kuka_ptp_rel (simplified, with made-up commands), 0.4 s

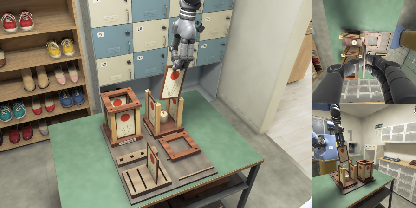R joints 141 34 -129 96 -69 46 -21, 772 -225 376, -3 19 -98, -98 18 6, 0, tips 0 -11 176, 15 11 178, -15 12 178. Torso joints 643. Base. Camera 67 369 880, 65 -46 -61, -56 -83 2

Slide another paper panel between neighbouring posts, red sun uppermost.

PTP_REL {A1 -0.86, A2 0.46, A3 0.31, A4 0.37, A5 0.44, A6 -1.03, A7 1.32}
GRIP(0.3)
